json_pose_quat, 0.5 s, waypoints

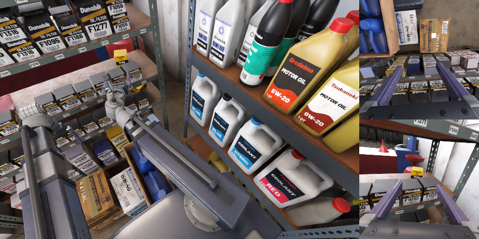R 686 -162 1060, 91 -38 -15, -38 -92 5, 80. L 610 171 857, 0 0 -100, 0 100 0, 80. Camera 20 -42 1547, 49 -34 -80, -57 -82 0
{"right": {"position": [0.686, -0.162, 1.060], "rotation": [0.143, 0.746, -0.132, 0.637], "gripper": 0.080}, "left": {"position": [0.610, 0.171, 0.857], "rotation": [0.000, 0.000, -1.000, 0.000], "gripper": 0.080}}

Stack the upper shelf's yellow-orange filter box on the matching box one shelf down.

{"right": {"position": [0.827, -0.201, 1.070], "rotation": [0.329, 0.736, 0.087, 0.586]}, "left": {"position": [0.610, 0.170, 0.856]}}
